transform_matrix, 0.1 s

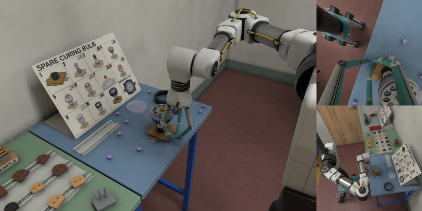R 416 -75 39, 1 0 -100, 99 -16 1, 11, tips 0 -10 200, 10 6 200, -12 7 199. Base. Camera 100 528 644, 45 -69 -57, -83 -55 0
matrix: 0.164 0.986 0.006 0.416 0.986 -0.164 0.001 -0.075 0.002 0.005 -1.000 0.039; gripper: 0.011; thumb: 0.000 -0.010 0.200; index: 0.010 0.006 0.200; middle: -0.012 0.007 0.199
base: 0.000 0.000 0.000

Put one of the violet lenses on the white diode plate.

matrix: 0.308 0.951 0.017 0.420 0.951 -0.308 -0.002 -0.078 0.004 0.017 -1.000 0.096; gripper: 0.000; thumb: 0.000 -0.007 0.198; index: 0.006 0.003 0.198; middle: -0.008 0.004 0.198
